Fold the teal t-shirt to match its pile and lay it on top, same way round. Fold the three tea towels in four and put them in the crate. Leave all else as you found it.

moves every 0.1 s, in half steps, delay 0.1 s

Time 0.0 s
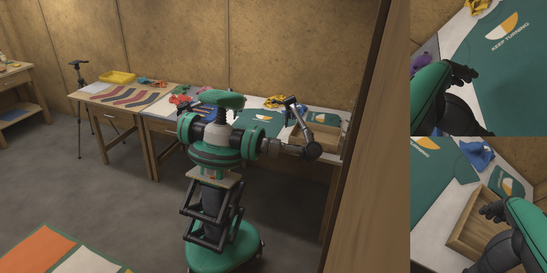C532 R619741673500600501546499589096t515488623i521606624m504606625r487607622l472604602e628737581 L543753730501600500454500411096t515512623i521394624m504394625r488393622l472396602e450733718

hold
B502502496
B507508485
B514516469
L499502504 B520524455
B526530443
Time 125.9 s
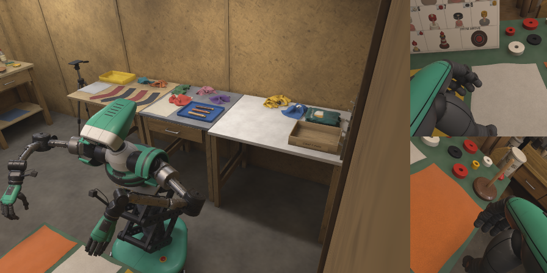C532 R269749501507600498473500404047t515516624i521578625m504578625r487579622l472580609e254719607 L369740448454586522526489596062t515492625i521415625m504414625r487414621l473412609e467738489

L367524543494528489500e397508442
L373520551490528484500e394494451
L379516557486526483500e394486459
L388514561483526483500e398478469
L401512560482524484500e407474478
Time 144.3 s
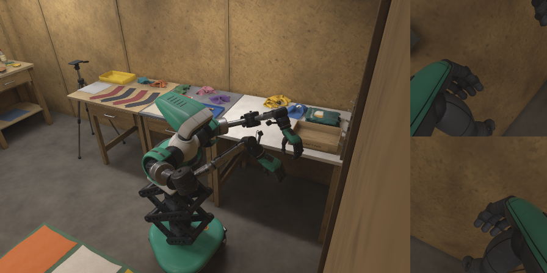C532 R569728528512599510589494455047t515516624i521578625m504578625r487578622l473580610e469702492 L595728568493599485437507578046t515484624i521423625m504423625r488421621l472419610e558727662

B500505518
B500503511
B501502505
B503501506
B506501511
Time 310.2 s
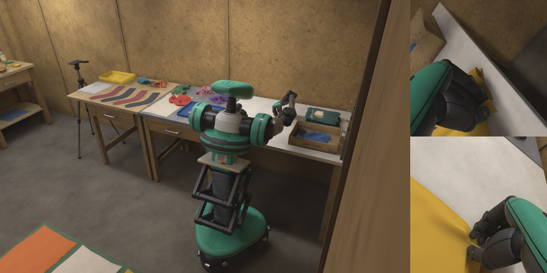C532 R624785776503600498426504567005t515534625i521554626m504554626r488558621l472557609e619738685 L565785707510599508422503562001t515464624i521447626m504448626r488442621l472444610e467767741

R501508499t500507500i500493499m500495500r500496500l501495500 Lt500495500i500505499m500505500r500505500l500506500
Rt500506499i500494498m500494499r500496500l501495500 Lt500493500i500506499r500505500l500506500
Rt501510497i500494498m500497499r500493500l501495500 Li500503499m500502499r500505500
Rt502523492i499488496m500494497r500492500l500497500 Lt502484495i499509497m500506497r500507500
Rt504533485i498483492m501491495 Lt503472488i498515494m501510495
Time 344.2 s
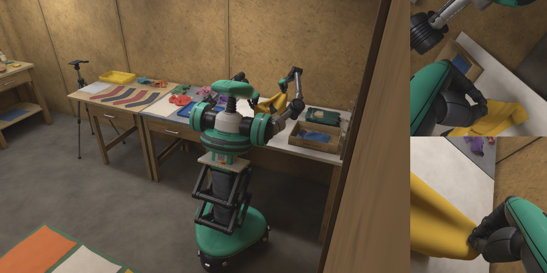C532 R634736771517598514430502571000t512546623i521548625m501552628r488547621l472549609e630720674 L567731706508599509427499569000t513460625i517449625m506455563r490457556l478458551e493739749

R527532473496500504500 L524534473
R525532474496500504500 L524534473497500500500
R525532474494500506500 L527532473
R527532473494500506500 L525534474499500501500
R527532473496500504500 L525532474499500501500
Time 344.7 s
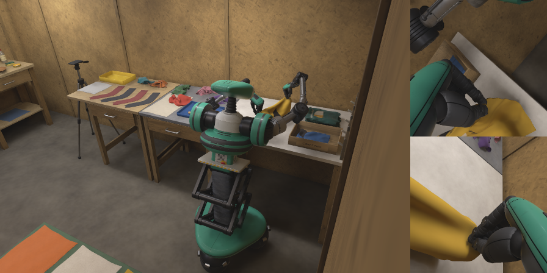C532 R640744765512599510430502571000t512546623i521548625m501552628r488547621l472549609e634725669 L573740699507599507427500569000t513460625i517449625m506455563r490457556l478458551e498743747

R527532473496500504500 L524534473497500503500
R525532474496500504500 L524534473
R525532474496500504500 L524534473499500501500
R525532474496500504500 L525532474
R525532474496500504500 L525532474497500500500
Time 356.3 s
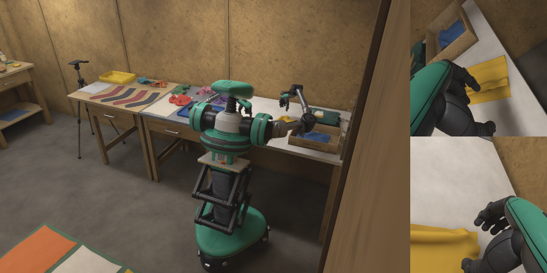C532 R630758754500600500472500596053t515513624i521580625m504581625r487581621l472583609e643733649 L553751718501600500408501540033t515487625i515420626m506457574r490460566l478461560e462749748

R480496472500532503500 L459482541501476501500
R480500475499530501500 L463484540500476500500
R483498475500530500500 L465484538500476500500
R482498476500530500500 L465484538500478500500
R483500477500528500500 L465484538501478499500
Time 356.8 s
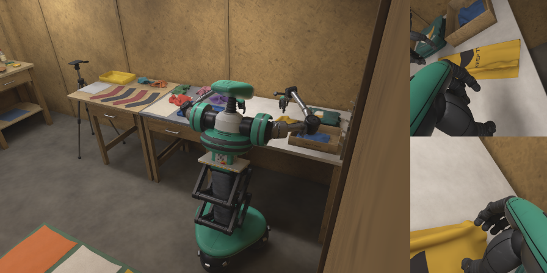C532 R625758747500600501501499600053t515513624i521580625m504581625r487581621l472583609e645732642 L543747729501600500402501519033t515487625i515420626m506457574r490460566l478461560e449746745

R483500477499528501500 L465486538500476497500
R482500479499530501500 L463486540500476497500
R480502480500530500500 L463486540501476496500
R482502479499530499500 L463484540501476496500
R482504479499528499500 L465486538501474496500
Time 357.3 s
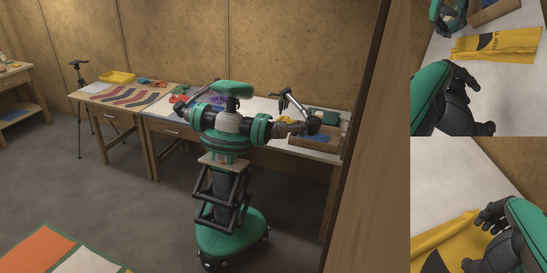C532 R621758741499600501527499596053t515513624i521580625m504581625r487581621l472583609e646732640 L534743739504600501400504499033t515487625i515420626m506457574r490460566l478461560e437743740

R480504480500528500500 L465488538501474493500
R480506480500528500500 L463490540501474493500
R482506482500530500500 L463490540501476493500
R480508483499530499500 L465490541501474493500
R480510483499530499500 L465492541501474493500
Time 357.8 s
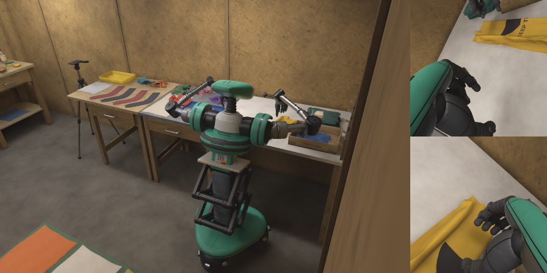C532 R616759736500600502551498586053t515513624i521580625m504581625r487581621l472583609e645732642 L524740749509600503403510477033t515487625i515420626m506457574r490460566l478461560e424737731

R479510485499528499500e497494517 L463494540503474492500
R482512484500528500500 L465494538503474492500
R484508487500524500500 L470494533503478494500
R489510492497518500500 L479498524501484496500
R494506497 L489500514503490497500
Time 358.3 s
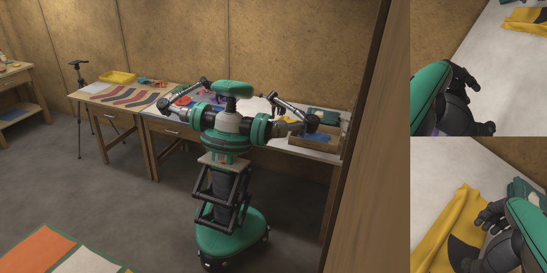C532 R612762732501600502570498572053t515513624i521580625m504581625r487581621l472583609e644731646 L516739759515599507411516457033t515487625i515420626m506457574r490460566l478461560e413725718

R499502499500502500500 L496500504501496499500
L500498500
R501498499500500500500
hold
hold
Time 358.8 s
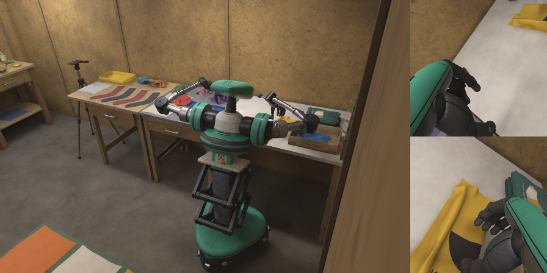C532 R611763732501600502571498570053t515513624i521580625m504581625r487581621l472583609e644732647 L515739760515598508413517454033t515487625i515420626m506457574r490460566l478461560e412723716

hold
R499510499t500498500i500502500m500502500r500503500l500503500
R497522500
R497538500i500502500
R499546499
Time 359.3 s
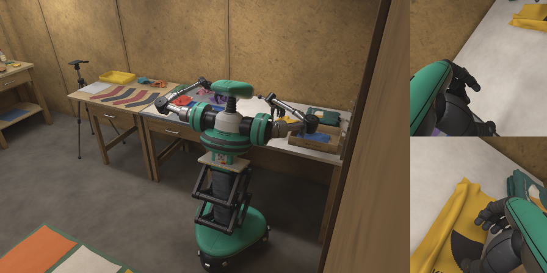C532 R611767732501600502571498570056t515511624i521582625m504582625r487583621l472586609e644733646 L515739760515598508413517454033t515487625i515420626m506457574r490460566l478461560e412723716

R499554499
R499552499
R497552500
R497550500499502499500
R499542499
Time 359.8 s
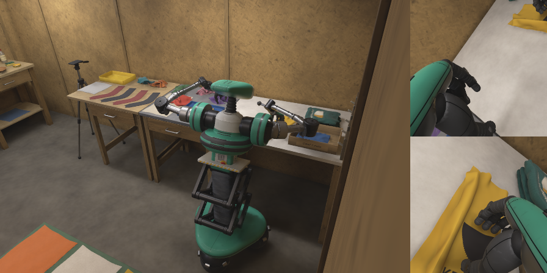C532 R611780732501600501572498570056t515511624i521582625m504582625r487584621l472586609e644739646 L515739760515598508413517454033t515487625i515420626m506457574r490460566l478461560e412723716

R499532499e500504500
R500516500
hold
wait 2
R499500499
R499502499
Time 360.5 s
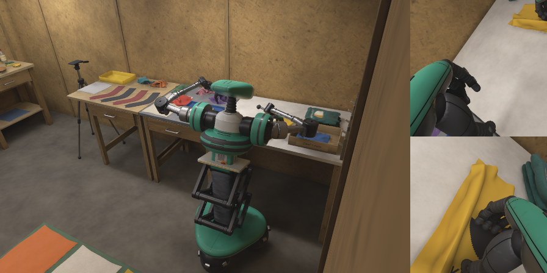C532 R610784732501600501572498570056t515511624i521582625m504582625r487584621l472586609e644739646 L515739760515598508413517454033t515487625i515420626m506457574r490460566l478461560e412723716

R500506500
R500508500
R501508499
R501506499
R500508500m500501500
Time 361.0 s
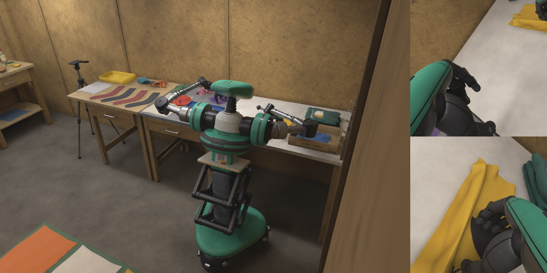C532 R610785732501600501572498570057t515511624i521582625m504582625r487584621l472586609e644740645 L515739760515598508413517454033t515487625i515420626m506457574r490460566l478461560e412723716

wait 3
Rt500505500i500495500m500495500r500495500l500495500
hold
Ri500495500r500495500l500495500
R501508499499500501500t500505500i500495500m500495500r500495500l500495500
Ri500495500m500495500r500495500l500495500
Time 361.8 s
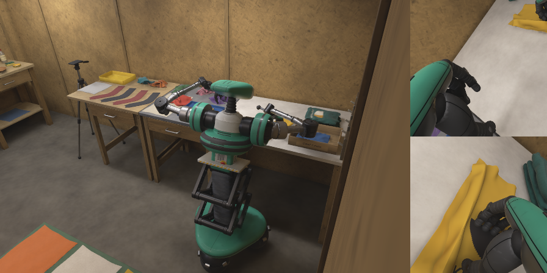C532 R610785732501600501572498570051t515512624i521578625m504578625r487579621l472580609e644740646 L515739760515598508413517454033t515487625i515420626m506457574r490460566l478461560e412723716

R501506499t500505500i500495500r500495500l500495500
Rt500505500i500495500m500495500r500495500l500495500
R500508497t500505500i500495500m500496500r500495500l500495500
Rt500505500i500495500m500496500r500495500l500495500
Rt500505500i500495500m500496500r500495500l500495500
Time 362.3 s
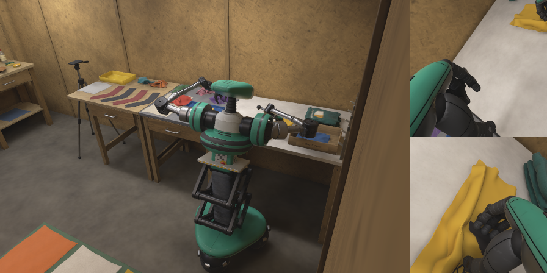C532 R610785732501600501572499570040t515517624i521572625m504572625r487571622l472572609e644740645 L515739760515598508413517454033t515487625i515420626m506457574r490460566l478461560e412723716

Rt500505500i500495500m500496500r500495500l501495500
Rt500506500i500495500m500496500r500495500l501495500
Rt500506500i500495500m500496500r500495500l500495500
Rt500506500i500495500m500496500r500495500l500495500
Rt500506500i500494500m500496500r500495500l500495500
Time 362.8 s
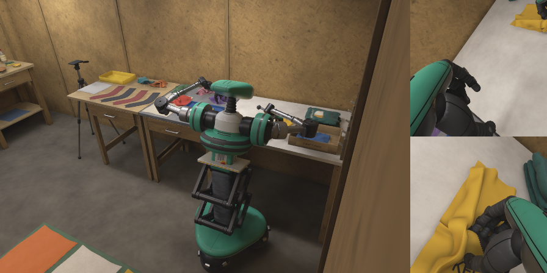C532 R610785732501600501572499570029t514522625i521566626m504566625r487563622l472564609e644740645 L515739760515598508413517454033t515487625i515420626m506457574r490460566l478461560e412723716

Rt501507500i500494500m500496500r500495500l500495500
Rt501507500i500494500m500496501r500495500l500495500
R500508500t501507500i500494500m500496501r500495500l500495500
Rt500508499i500493499m500495500r500495500l500495500
R500508500t500509499i500493499m500494499r500495500l500495500
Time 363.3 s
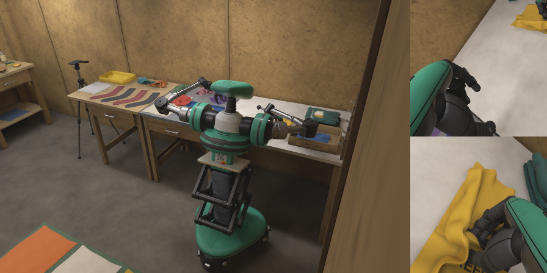C532 R610785732501600501572499570017t515527625i521558626m504560626r487555622l472557609e644740645 L515739760515598508413517454033t515487625i515420626m506457574r490460566l478461560e412723716

Rt500508499i500493499m500494499r500495500l500495500
Rt500507500m500495500r500495500l500495500
Rt501506500i500495500m500495500r500495500
Rt501502499i500495499m500495500
Rm500494500
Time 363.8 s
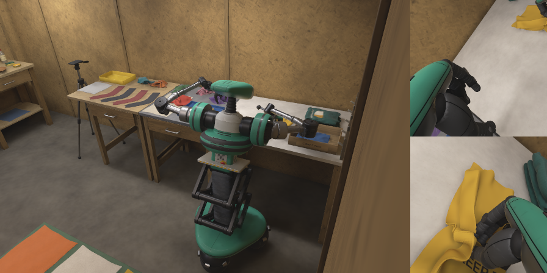C532 R610785732501600501572499570003t514534625i522552626m504553626r487549622l472550609e644740646 L515739760515598508413517454033t515487625i515420626m506457574r490460566l478461560e412723716

R501508499t501504499i499497499m500496499
Rt502517496i499494498m500498498
Rt503528490i498489495m501496496
Rt504536484i498483492m501493495
hold
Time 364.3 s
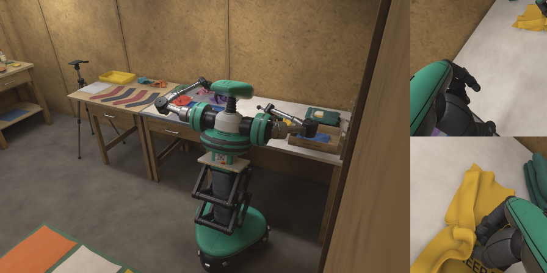C532 R610785732501600501572499570001t515535625i521550626m504552625r487547622l472549609e644740645 L515739760515598508413517454033t515487625i515420626m506457574r490460566l478461560e412723716

hold
hold
R501496499
R501482499
R503464500
R500448500
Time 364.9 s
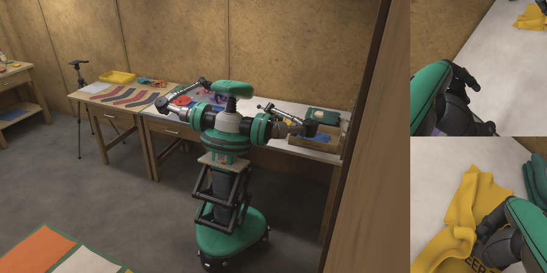C532 R610782732501600500572499570000t514536624i520551626m504552625r487548622l472549609e644739646 L516739760515598508413517454033t515487625i515420626m506457574r490460566l478461560e412723716

R500440500
R500440500499498501500
R500442500
R500442500
R500442500e500474508
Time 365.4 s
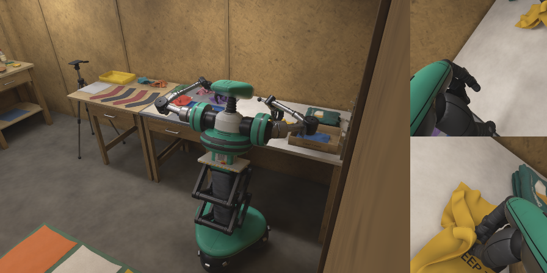C532 R610767732500600500571500570000t514536624i520551626m504552625r487548622l472549609e644734647 L516739760515598508413517454033t515487625i515420626m506457574r490460566l478461560e412723716

R500442500e499472510
R500442500e500474506
R500440500500498500500
R500442500500496500500
R500442500500494500500
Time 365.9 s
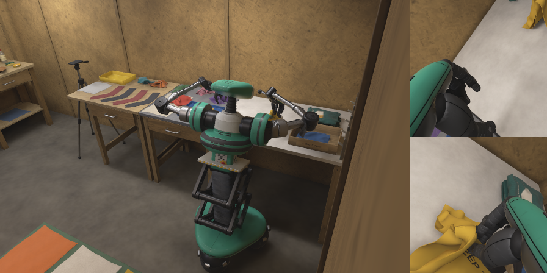C532 R611752732500600500571500571000t514536624i520551626m504552625r487548622l472549609e644728649 L515739760515598508413517454033t515487625i515420626m506457574r490460566l478461560e412723716

R500442500500494500500
R500442500500492500500
R499442499500490500500
R499442499500488500500
R500442500500486500500
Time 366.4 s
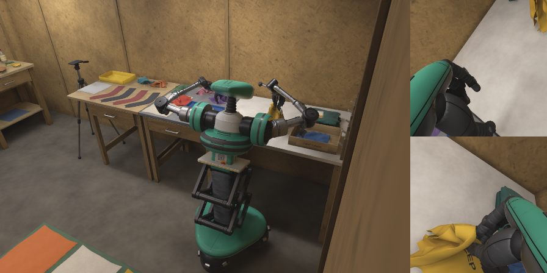C532 R610738732500600500565500576000t514536624i520551626m504552625r487548622l472549609e643723651 L515739760515598508413517454033t515487625i515420626m506457574r490460566l478461560e412723716

R500444500500486500500
R500452500500490500500
R500466500500492500500e499482499
R500482500
R501492499
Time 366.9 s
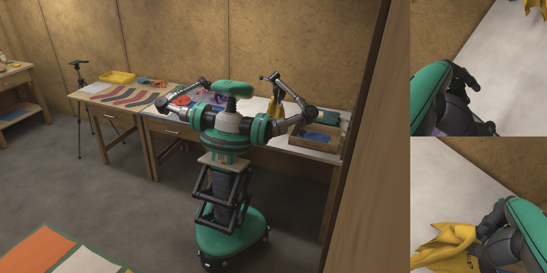C532 R611728732500600500558500581000t514536624i520551626m504552625r487548622l472549609e642718651 L515739760515598508413517454033t515487625i515420626m506457574r490460566l478461560e412723716

hold
hold
hold
hold
hold
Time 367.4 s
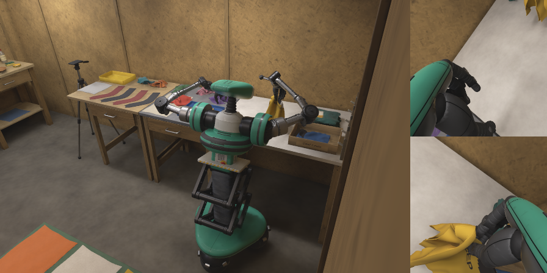C532 R611727732500600500558500581000t514536624i520551626m504552625r487548622l472549609e642718651 L515739760515598508413517454033t515487625i515420626m506457574r490460566l478461560e412723716

hold
hold
hold
hold
hold
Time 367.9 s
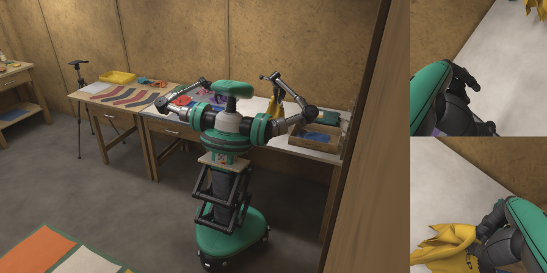C532 R611727732500600500558500581000t514536624i520551626m504552625r487548622l472549609e642718651 L515739760515598508413517454033t515487625i515420626m506457574r490460566l478461560e412723716

hold
hold
hold
hold
hold
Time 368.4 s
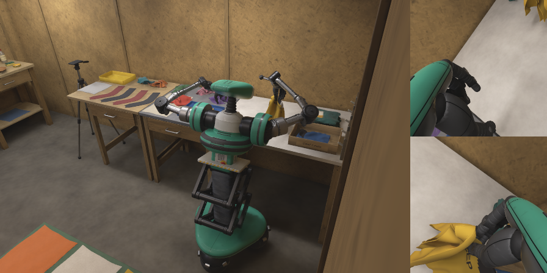C532 R611727732500600500558500581000t514536624i520551626m504552625r487548622l472549609e642718651 L515739760515598508413517454033t515487625i515420626m506457574r490460566l478461560e412723716

hold
hold
hold
hold
hold
